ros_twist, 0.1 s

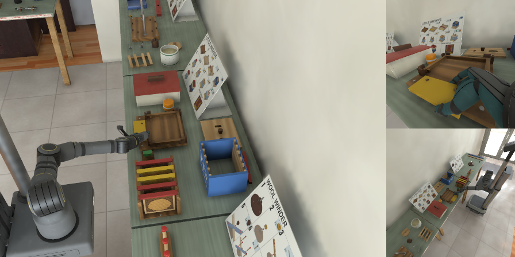R 387 532 38, -11 78 -62, 99 14 0, 37, tips 13 5 105, 13 71 105, 5 38 53. Base. Camera 412 -840 1350, 12 72 -69, 98 -17 0

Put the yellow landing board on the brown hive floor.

twist: {linear: {x: 0.000, y: 0.000, z: 0.000}, angular: {x: 0.00, y: 0.00, z: 0.00}}
gripper: {position: 0.022}
thumb: {thumb_x: 0.005, thumb_y: -0.076, thumb_z: 0.005}
index: {index_x: -0.008, index_y: 0.077, index_z: 0.014}
middle: {middle_x: 0.000, middle_y: 0.000, middle_z: 0.000}
cmd_vel: {linear: {x: 0.000, y: 0.000}, angular: {z: 0.00}}
